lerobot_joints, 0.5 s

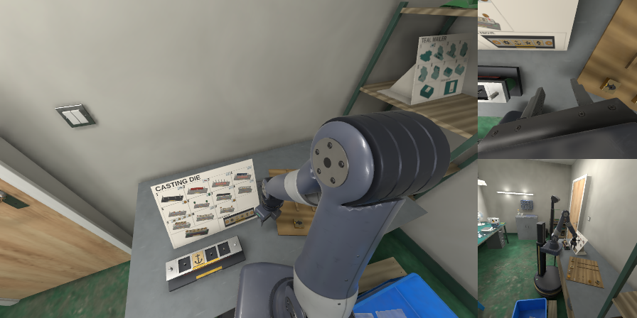R joints -20 24 121 1 35 -29, 329 101 119, 0 1 -100, 74 -67 -1, 54. Torso joints 537. Base. Head 9 45. Camera 21 167 765, 70 11 -71, 16 -99 0
{"j1.pos": -19.8, "j2.pos": 24.1, "j3.pos": 121.4, "j4.pos": 1.3, "j5.pos": 34.5, "j6.pos": -28.9, "grip.pos": 49, "t1.pos": 536.6, "forward.pos": 0.0, "left.pos": 0.0, "turn_left.pos": 0.0, "pan.pos": 8.9, "tilt.pos": 45.0}

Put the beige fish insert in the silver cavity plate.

{"j1.pos": 5.2, "j2.pos": 28.8, "j3.pos": 117.8, "j4.pos": 0.1, "j5.pos": 33.4, "j6.pos": -19.2, "grip.pos": 49, "t1.pos": 536.5, "forward.pos": -0.2, "left.pos": 0.0, "turn_left.pos": 0.0, "pan.pos": 9.0, "tilt.pos": 45.0}
